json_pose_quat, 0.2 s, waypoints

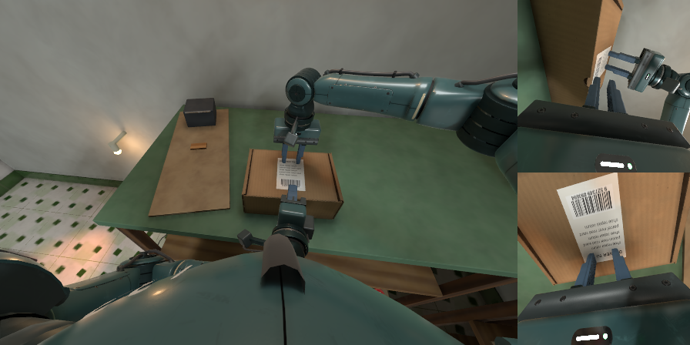R 513 -52 102, 1 0 -100, 0 100 0, 30. L 378 -49 115, 97 -10 -24, 24 0 97, 14. Base. Head 5 48. Camera 106 7 486, 67 6 -74, 9 -100 0
{"right": {"position": [0.513, -0.052, 0.102], "rotation": [0.005, 0.001, 1.000, 0.000], "gripper": 0.030}, "left": {"position": [0.378, -0.049, 0.115], "rotation": [0.465, 0.579, 0.531, 0.408], "gripper": 0.014}, "base": [0.000, 0.000, 0.000], "head": [0.088, 0.839]}

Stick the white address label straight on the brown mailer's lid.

{"right": {"position": [0.513, -0.053, 0.100], "rotation": [0.001, 0.001, 1.000, 0.000]}, "left": {"position": [0.380, -0.049, 0.115], "rotation": [0.465, 0.579, 0.532, 0.408]}}
